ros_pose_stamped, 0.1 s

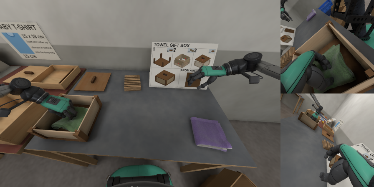R 506 -322 142, 9 34 -94, 24 91 35, 43, tips 15 18 124, 24 76 125, 6 76 125, -10 40 66, -22 39 60. L 402 367 32, 0 5 -100, 11 99 5, 25, tips 15 -23 124, 24 -61 125, 6 -65 122, -10 -40 63, -21 -39 56. Base. Head -3 40. Camera 140 -4 488, 67 -3 -74, -4 -100 1
right_pose: {position: {x: 0.5057, y: -0.3220, z: 0.1419}, orientation: {x: 0.124, y: 0.976, z: 0.176, w: 0.022}}
right_gripper: {position: 0.0429}
right_thumb: {thumb_x: 0.0152, thumb_y: 0.0179, thumb_z: 0.1244}
right_index: {index_x: 0.0238, index_y: 0.0758, index_z: 0.1253}
right_middle: {middle_x: 0.0062, middle_y: 0.0759, middle_z: 0.1252}
right_ring: {ring_x: -0.0098, ring_y: 0.0398, ring_z: 0.0658}
right_little: {little_x: -0.0216, little_y: 0.0387, little_z: 0.0598}
left_pose: {position: {x: 0.4023, y: 0.3669, z: 0.0317}, orientation: {x: -0.056, y: -0.998, z: -0.025, w: 0.002}}
left_gripper: {position: 0.0251}
left_thumb: {thumb_x: 0.0149, thumb_y: -0.0226, thumb_z: 0.1239}
left_index: {index_x: 0.0236, index_y: -0.0607, index_z: 0.1246}
left_middle: {middle_x: 0.0063, middle_y: -0.0647, middle_z: 0.1224}
left_ring: {ring_x: -0.0098, ring_y: -0.0398, ring_z: 0.0632}
left_little: {little_x: -0.0211, little_y: -0.0393, little_z: 0.0564}
base: {forward: 0.0000, left: 0.0000, turn_left: 0.000}
head: {pan: -0.045, tilt: 0.700}

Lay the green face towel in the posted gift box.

right_pose: {position: {x: 0.5069, y: -0.3218, z: 0.1416}, orientation: {x: 0.125, y: 0.976, z: 0.175, w: 0.021}}
right_gripper: {position: 0.0428}
right_thumb: {thumb_x: 0.0152, thumb_y: 0.0176, thumb_z: 0.1244}
right_index: {index_x: 0.0237, index_y: 0.0763, index_z: 0.1255}
right_middle: {middle_x: 0.0059, middle_y: 0.0766, middle_z: 0.1252}
right_ring: {ring_x: -0.0101, ring_y: 0.0402, ring_z: 0.0656}
right_little: {little_x: -0.0212, little_y: 0.0388, little_z: 0.0591}
left_pose: {position: {x: 0.4016, y: 0.3667, z: 0.0238}, orientation: {x: -0.057, y: -0.998, z: -0.027, w: 0.003}}
left_gripper: {position: 0.0534}
left_thumb: {thumb_x: 0.0148, thumb_y: -0.0137, thumb_z: 0.1239}
left_index: {index_x: 0.0225, index_y: -0.0833, index_z: 0.1236}
left_middle: {middle_x: 0.0058, middle_y: -0.0841, middle_z: 0.1255}
left_ring: {ring_x: -0.0100, ring_y: -0.0402, ring_z: 0.0655}
left_little: {little_x: -0.0208, little_y: -0.0389, little_z: 0.0583}
base: {forward: 0.0000, left: -0.0002, turn_left: 0.000}
